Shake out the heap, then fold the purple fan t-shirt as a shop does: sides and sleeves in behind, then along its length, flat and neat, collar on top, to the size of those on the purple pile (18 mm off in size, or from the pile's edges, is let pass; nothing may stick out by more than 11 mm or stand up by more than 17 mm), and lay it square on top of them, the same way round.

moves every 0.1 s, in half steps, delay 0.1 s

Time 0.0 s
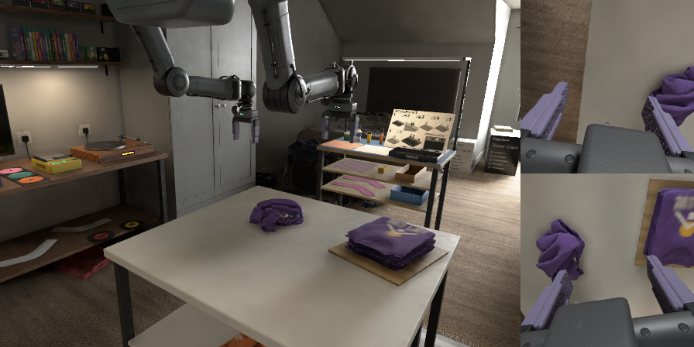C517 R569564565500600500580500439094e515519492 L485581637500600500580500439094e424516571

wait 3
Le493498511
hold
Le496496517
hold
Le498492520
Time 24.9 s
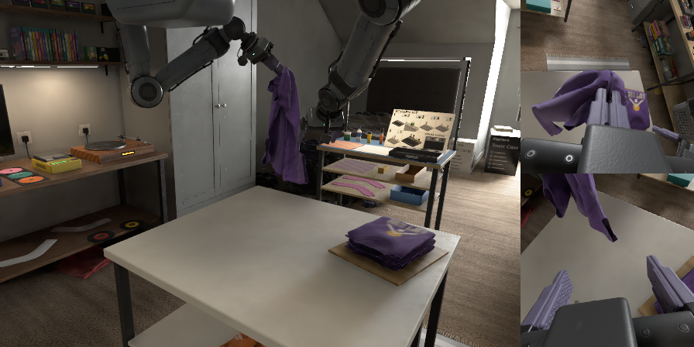C517 R543556528493568573600502507094e550470412 L519507585574564523553466422005e411523543

R511504507490516499500 L506510515471472509500
R512504503490516499500 L507510511469472512500
R509504505490516501500 L506508513471472511500
R511504505490516499500 L507510511469470512500
R508506501490516499500 L505510511471466509500
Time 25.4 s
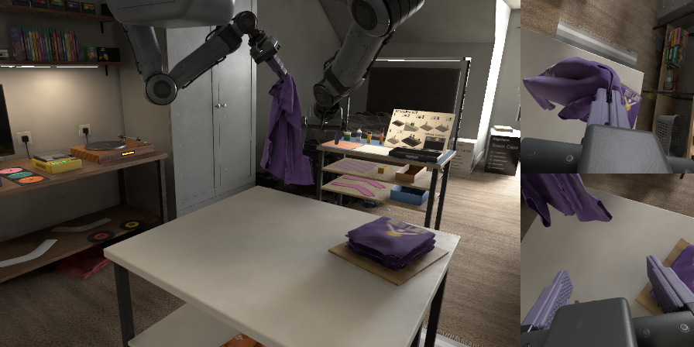C517 R546557530504574567600503492094e548475413 L521510589561577521574454451005e421521548

R508504501490518501500 L508508515476464505500
R508504499490518501500 L508510515480462500500
R508504499490518499500 L508510513480458498500
R506506497488516501500 L506510513480458498500
R504506498488516503500 L506510513482458498500
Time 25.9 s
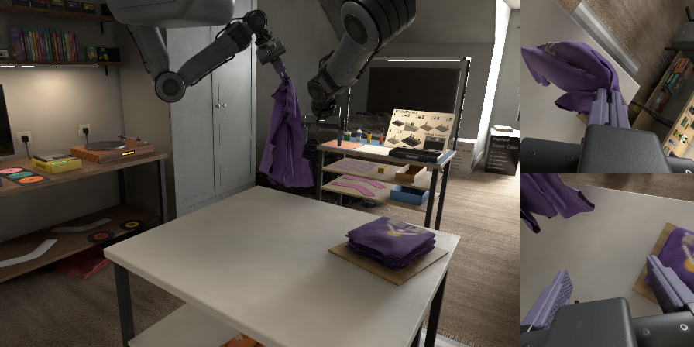C517 R548558530514580558597501475094e546480414 L523513593550584521586450492005e425519557

R504506496488514503500 L507512511482458498500
R501506494487514506500 L506512513482460500500
R504506496487514508500 L507512511480460500500
R504508496487514508500 L507512511482460498500
R501508494487512508500 L505512511482460498500
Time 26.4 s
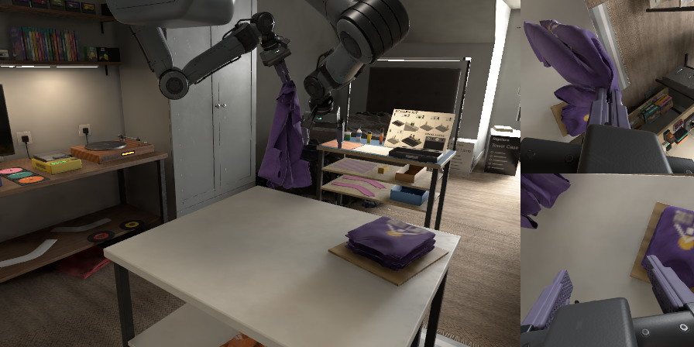C517 R549560528518587546592502461094e546486419 L525516596542588524581452535005e427516566

R501508494487512508500 L503512510482460500500
R503510494487512508500 L505512507482460500500
R502510496487512508500 L505512509482462500500
R500510496487512508500 L505512507484464498500
R502510496489512507500 L505512507484464498500
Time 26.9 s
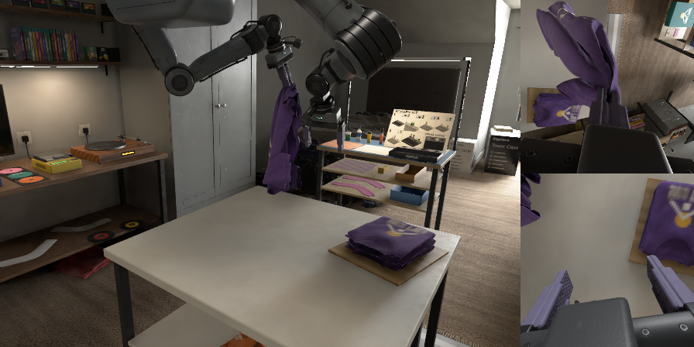C517 R550562527516593533587503450094e547493427 L526520599533592522561461570005e431514571

R500510496489512507500 L505514507484464500500
R502510496489512505500e512514539 L505512506484466500500
R502510496489510505500e518508538 L503512506486466500500
R501510494489510505500e518506536 L503512506486468500500
R500508496489510507500e516504534 L504512504486470500500
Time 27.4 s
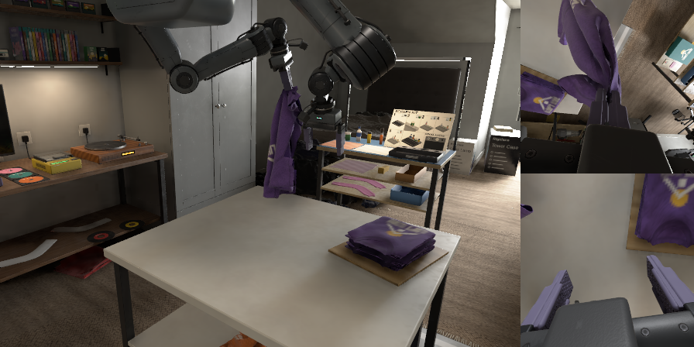C517 R550565526513597521581502441094e549498437 L527523601527594518533473591004e435512572

R502508496491510507500e516500532 L504512504486470500500
R500508498491510505500e522496530 L502510504488470499500
R500508496491508505500e531486529 L502510504488472499500
R502504498494506503500e526484519 L502506502492482499500
L502502500496492500500
